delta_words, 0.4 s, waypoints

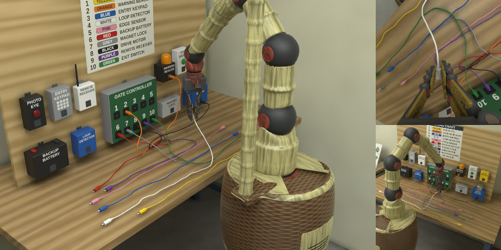R 22 818 1813, -1 100 7, -97 0 -23, 12. Base. Camera 1733, 0 43 90, 100 0 0

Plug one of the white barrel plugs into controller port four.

R left 125 up 28 away 24 ccw 28 close 12 B500500500
